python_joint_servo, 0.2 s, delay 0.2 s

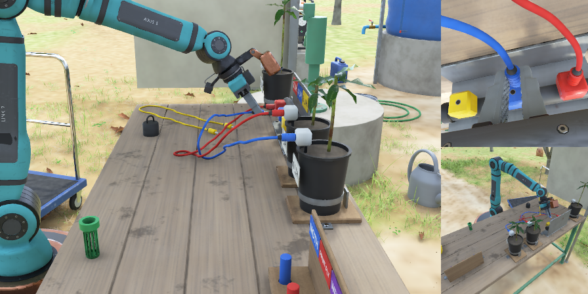R joints -16 1 110 -17 36 28, 752 164 87, 57 -1 -82, 1 100 -1, 14. Camera 613 -1231 495, 2 94 -35, 100 -2 -1
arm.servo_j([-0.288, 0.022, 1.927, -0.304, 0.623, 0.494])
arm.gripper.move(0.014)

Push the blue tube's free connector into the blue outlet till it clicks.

arm.servo_j([-0.289, 0.029, 1.924, -0.305, 0.617, 0.498])
arm.gripper.move(0.000)
